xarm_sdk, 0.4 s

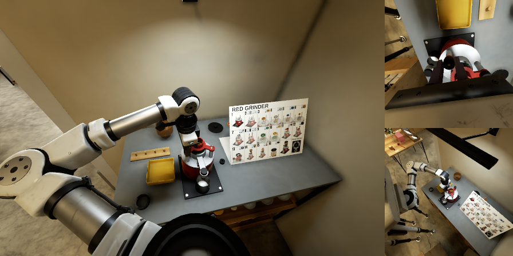R 579 49 194, -1 1 -100, 94 35 0, 26. Base. Head 4 44. Camera 252 6 629, 72 5 -69, 6 -100 0
arm.set_servo_cartesian([579.2, 49.1, 194.2, -179.8, -0.7, 110.6])
arm.set_gripper_position(203)
base.move(0.0, 0.0, 0.0)
head.move(3.7, 43.6)

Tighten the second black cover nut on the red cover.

arm.set_servo_cartesian([579.7, 45.2, 194.2, -179.4, 0.1, 73.1])
arm.set_gripper_position(3)
